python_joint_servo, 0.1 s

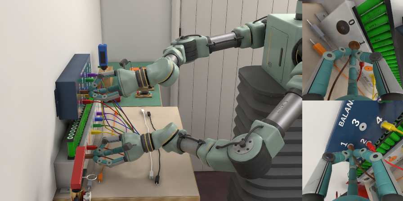R joints 80 -4 -88 73 32 -91 -66, 713 108 240, 97 2 -25, -25 0 -97, 1, tips 0 -7 144, 7 5 145, -8 5 145. L joints 49 34 -72 90 -3 -61 -76, 698 199 59, 97 0 -25, 25 1 97, 0, tips 0 5 143, 9 -5 146, -7 -4 144. Torso joints 421. Base. Camera 550 1194 635, -2 -93 -37, -100 2 0
right.servo_j([1.395, -0.068, -1.533, 1.279, 0.550, -1.591, -1.157])
right.gripper.move(0.001)
right.move_thumb(0.000, -0.007, 0.144)
right.move_index(0.007, 0.005, 0.145)
right.move_middle(-0.008, 0.005, 0.145)
left.servo_j([0.862, 0.600, -1.265, 1.576, -0.054, -1.066, -1.327])
left.gripper.move(0.000)
left.move_thumb(0.000, 0.005, 0.143)
left.move_index(0.009, -0.005, 0.146)
left.move_middle(-0.007, -0.004, 0.144)
torso.move(0.421)
base.move(0.000, 0.000, 0.000)

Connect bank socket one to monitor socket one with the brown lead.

right.servo_j([1.403, -0.073, -1.542, 1.227, 0.537, -1.545, -1.170])
right.gripper.move(0.007)
right.move_thumb(0.000, 0.006, 0.136)
right.move_index(-0.013, -0.007, 0.131)
right.move_middle(0.013, -0.008, 0.130)
left.servo_j([0.880, 0.582, -1.266, 1.524, -0.067, -1.033, -1.327])
left.gripper.move(0.009)
left.move_thumb(0.000, -0.007, 0.135)
left.move_index(-0.014, 0.008, 0.129)
left.move_middle(0.013, 0.007, 0.130)
